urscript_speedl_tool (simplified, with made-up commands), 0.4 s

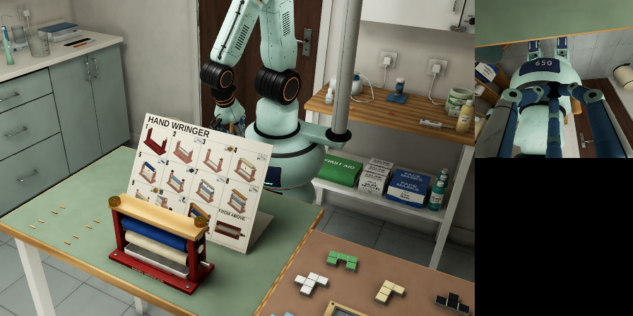R 8 651 1294, 24 91 33, -44 -21 88, 15, tips 0 -16 145, 14 8 145, -14 8 146. Base. Camera 816, 1 50 87, 100 -1 0

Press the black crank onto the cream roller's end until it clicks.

speedl(in_tool([0.000, 0.000, 0.000, 0.00, 0.00, 0.00]), a=5)
rq_move(254)
set_thumb([0.000, 0.000, 0.000])
set_index([0.002, -0.003, 0.001])
set_middle([0.000, 0.000, 0.000])
set_base([-0.005, 0.038, 0.001])
